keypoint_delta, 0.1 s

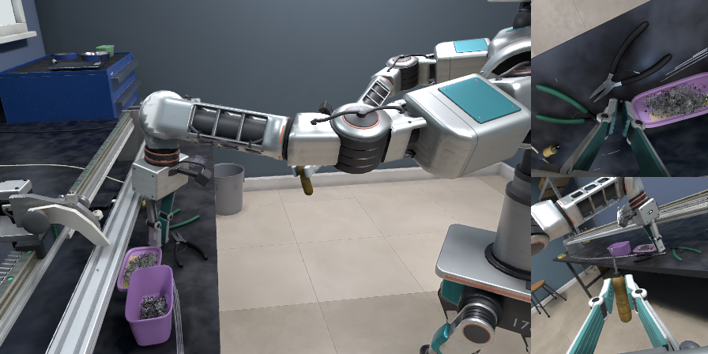R 82 361 895, -58 18 -79, -78 17 61, 20. L -226 450 752, -16 98 8, -45 0 -89, 10. Camera 468, -1 39 92, 100 2 0

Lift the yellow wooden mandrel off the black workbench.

R500501500484502512515495488 L499503500504500504500500495
